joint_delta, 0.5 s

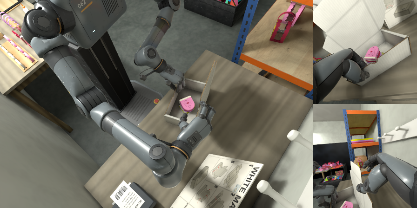R joints 42 23 9 63 97 -98 -27, 613 -150 268, -43 71 -56, 58 69 44, 54, tips 17 12 124, 27 82 125, 6 82 124, -13 40 66. L joints 25 30 -77 112 -14 -90 95, 441 4 58, 14 1 -99, -97 -18 -14, 0, tips 17 -38 123, 24 -52 123, 6 -52 125, -13 -40 64. Torso joints 686. Base. Camera 741 -409 869, -37 32 -87, 82 55 -15

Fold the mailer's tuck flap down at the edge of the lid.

R500500500500500500500501t500500500i500500499m500501501r500500500 L500500500500500499500500t505470485i499514493m500517490r500499493 B500500500
